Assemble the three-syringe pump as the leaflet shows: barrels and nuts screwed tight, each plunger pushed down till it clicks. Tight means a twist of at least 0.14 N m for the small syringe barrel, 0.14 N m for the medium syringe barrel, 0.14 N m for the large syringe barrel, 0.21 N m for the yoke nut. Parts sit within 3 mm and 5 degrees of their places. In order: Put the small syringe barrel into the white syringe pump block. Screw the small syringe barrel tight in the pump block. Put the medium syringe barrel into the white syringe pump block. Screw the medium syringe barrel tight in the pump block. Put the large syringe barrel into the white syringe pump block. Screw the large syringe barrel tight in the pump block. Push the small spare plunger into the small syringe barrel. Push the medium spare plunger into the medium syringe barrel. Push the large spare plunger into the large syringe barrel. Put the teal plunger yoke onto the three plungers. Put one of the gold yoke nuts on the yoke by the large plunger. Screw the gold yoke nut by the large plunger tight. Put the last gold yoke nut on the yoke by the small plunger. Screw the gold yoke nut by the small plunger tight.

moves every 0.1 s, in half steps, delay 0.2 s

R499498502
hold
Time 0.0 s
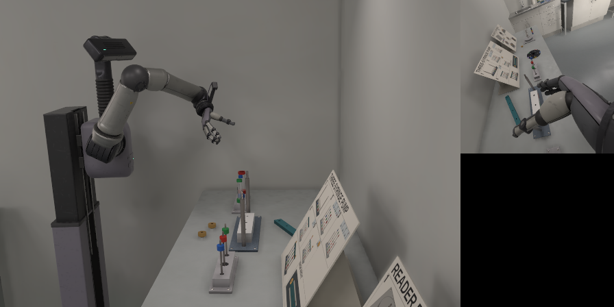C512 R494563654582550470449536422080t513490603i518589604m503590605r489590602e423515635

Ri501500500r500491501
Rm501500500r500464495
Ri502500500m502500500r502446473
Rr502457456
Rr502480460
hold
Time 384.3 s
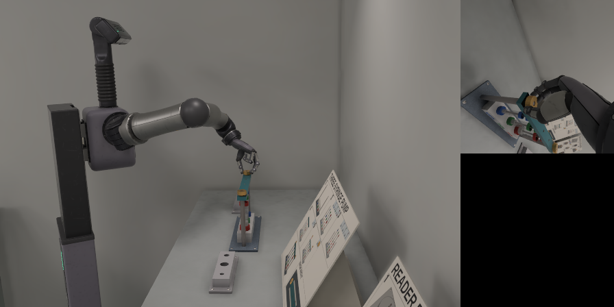C512 R512601655493591460599500484020t514523604i520555605m504555605r491536547e472541605

Rt503516495i499492498m501493497
Rt500499500i500499500m500499500
Rt500499500i500501500m500501500
Rt501498500i500503500m499502500
R497498500t501497500i500504500m500504500
Rt500494500i500506500m500505500r500499502
Rt499496500m501504500r500498505
Ri500502500m501502500r500498506
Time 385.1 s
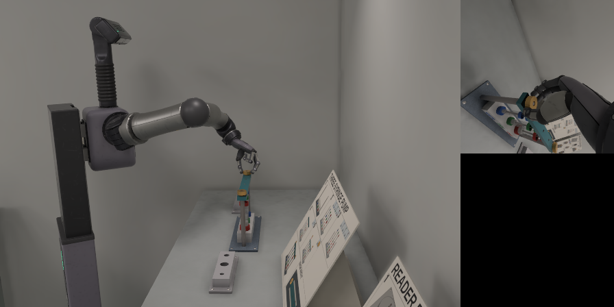C512 R512600655493591460599500484026t514520604i520558605m503558605r491536547e472541605

Rt499500500m502501500r500499505
Rr500499504
hold
hold
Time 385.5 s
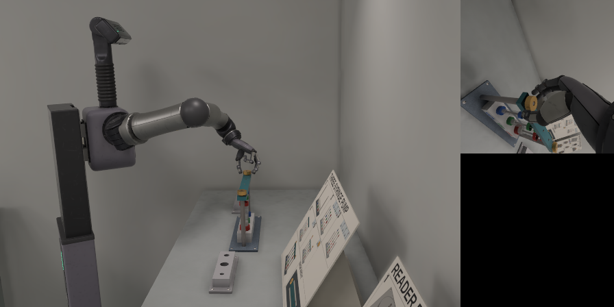C512 R512600655493591460599500484034t513516604i520562605m504562605r492534553e472541605

R497476503e498500496
R496456507504498498500t500496500i500505500m500505500
R491446519517494499500t500487500i500513500m500513500
R488448529530490496500
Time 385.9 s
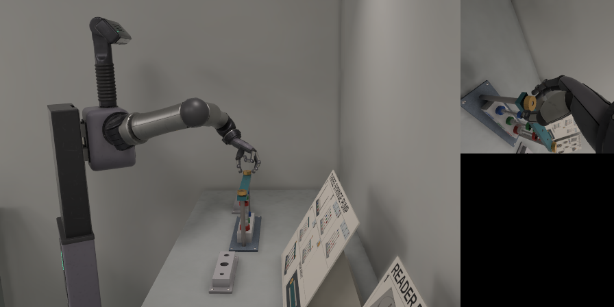C512 R512599655493591460599500484034t513516604i520562605m505562605r492533555e472541605

R483454538539486497500i500508500m500508500
R482456542544484495500
R482458545546484495500
R484458547545484494500
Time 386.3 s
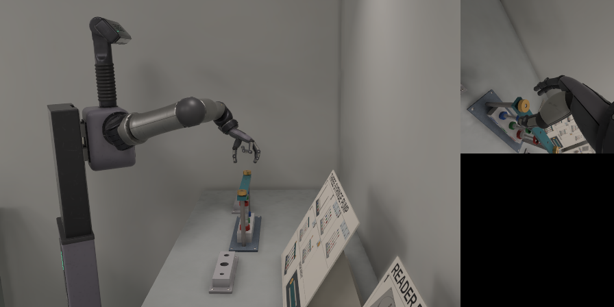C512 R510591660497597475599501490058t513504605i520575605m506575605r492533555e469540601

R484460547539482486500
R481460547529480475500
R478462547522480466500
R477462548518482460500
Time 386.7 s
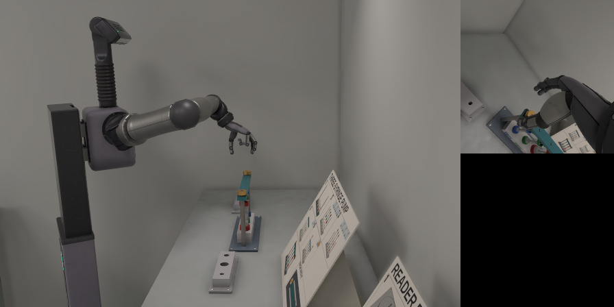C512 R508584668503600499600497499059t513503604i520575605m506575605r492533555e466540595

R478462547517482459500
R480466544516482461500e502508501
R484472537513486469500
R486480528510490477500
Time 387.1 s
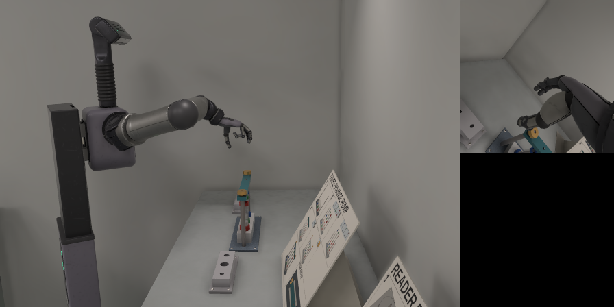C512 R505578676525596511596474508059t513503604i520575605m506575605r492533555e464540593

R493486518506494487500
hold
hold
hold
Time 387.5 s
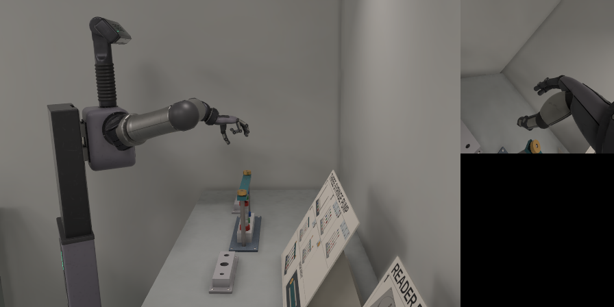C512 R504575680536592518592462512059t513503604i520575605m506575605r492533555e465541594

hold
hold
hold
hold
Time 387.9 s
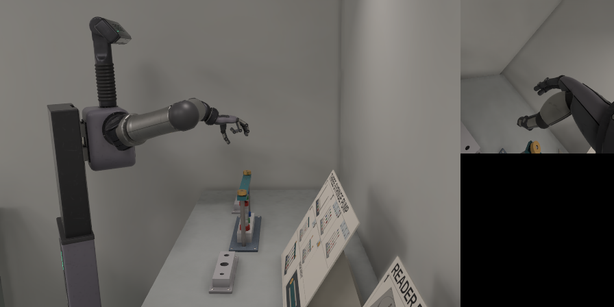C512 R504575681536591518591461512059t513503604i520575605m506575605r492533555e465541594

hold
hold
hold
